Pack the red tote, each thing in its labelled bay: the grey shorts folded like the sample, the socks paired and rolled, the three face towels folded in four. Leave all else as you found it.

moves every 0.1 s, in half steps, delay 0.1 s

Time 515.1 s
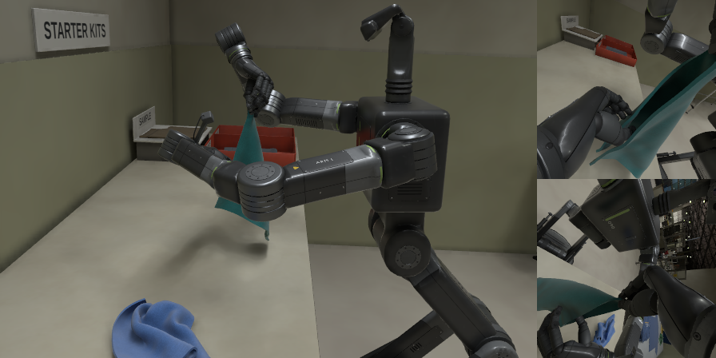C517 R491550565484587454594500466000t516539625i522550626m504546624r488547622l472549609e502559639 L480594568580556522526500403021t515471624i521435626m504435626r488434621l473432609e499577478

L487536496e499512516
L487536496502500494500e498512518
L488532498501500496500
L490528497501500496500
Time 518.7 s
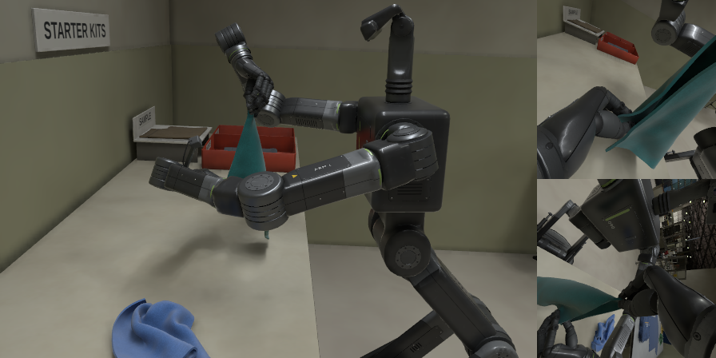C517 R491550565484587454594500466000t516539625i522550626m504546624r488547622l472549609e502559639 L476606566584550522526500403000t516463625i524449626m505449627r488453621l473451609e500582482

hold
hold
hold
R501498503502500501500e503494505 L501494496499500502500
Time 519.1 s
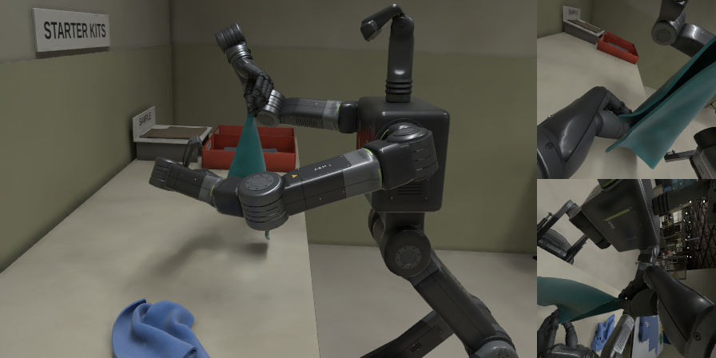C517 R491550565484587454594500466000t516539625i522550626m504546624r488547622l472549609e502559639 L476606566584550522526500403000t516463625i524449626m505449627r488453621l473451609e500582482

R501498504e503484509 L498492493496500505500
R499496510503500499500e506482515 L495488488493498508500
R498496512e506486515 L494488485492498510500
R495496515503500499500e506490513 L492482480492498512500
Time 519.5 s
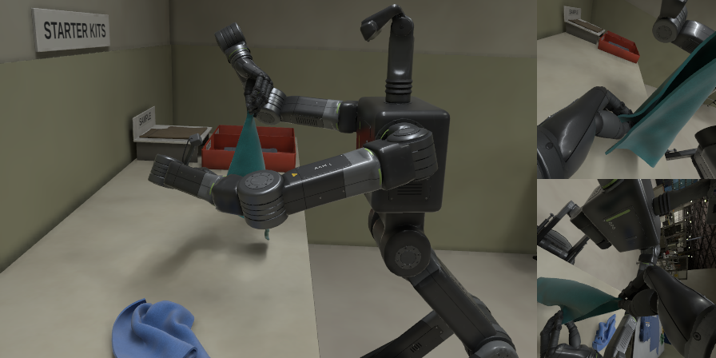C517 R490551566484588455594500466000t516539625i522550626m504546624r488547622l472549609e503557641 L475605564582553521526498403000t516463625i524449626m505449627r488453621l473451609e499581481

R494498517504502499500 L489478475489498515500
R495500522 L487474470486496518500
R496502524504502499500 L485470468485496520500
R495506528503502499500 L483468463485496520500
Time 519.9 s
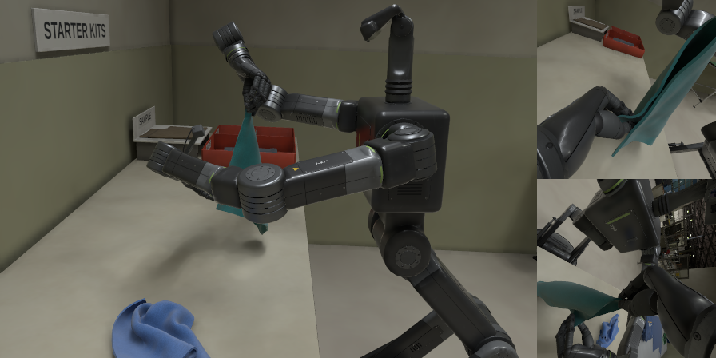C517 R489550570484589457594500466000t516539625i522550626m504546624r488547622l472549609e504556643 L472602560576562519528494404000t516463625i524449626m505449627r488453621l473451609e499576477

R493508527503502499500 L483464463485498520500
R493512527503502499500e512498523 L485462462485498520500
R494514525504502499500e516488528 L486460464486498518500
R494516525e516492528 L489458463487496519500
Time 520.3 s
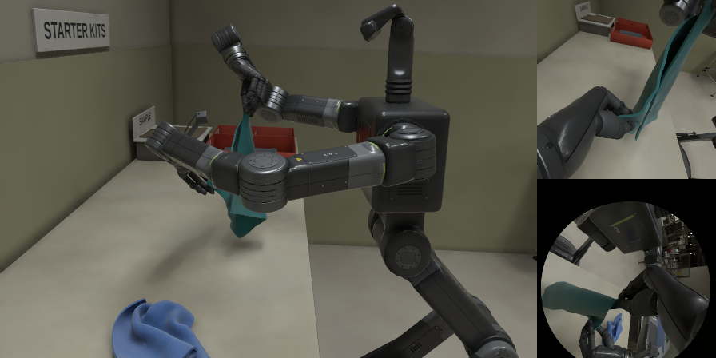C517 R488552574484589458594500465000t516539625i522550626m504546624r488547622l472549609e505557646 L469597554568572514531489406000t516463625i524449626m505449627r488453621l473451609e500568472

R494518523504500499500 L490458465488496517500
R493520521 L490456465487496519500e504454480
R491520520504502499500 L492454468486498517500e507452484
R490522518503502499500 L491452470486498517500
